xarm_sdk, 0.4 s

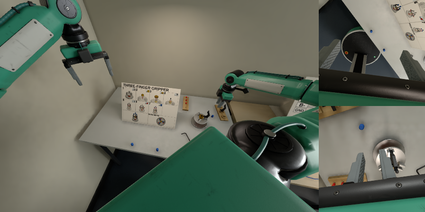R 306 -672 179, 0 0 -100, -72 70 0, 26. L 579 -51 470, 0 0 -100, 0 -100 0, 110. Base. Camera 120 -48 705, 56 -39 -73, -57 -82 0
right.set_servo_cartesian([306.4, -672.2, 178.9, -179.8, -0.1, -134.1])
right.set_gripper_position(204)
left.set_servo_cartesian([578.7, -50.7, 469.8, -179.8, 0.1, 0.0])
left.set_gripper_position(850)
base.move(0.0, 0.0, 0.0)

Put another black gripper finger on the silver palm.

right.set_servo_cartesian([298.3, -779.7, 160.1, -179.8, 0.2, -129.3])
left.set_servo_cartesian([578.6, -50.6, 469.3, -179.9, 0.1, 0.0])
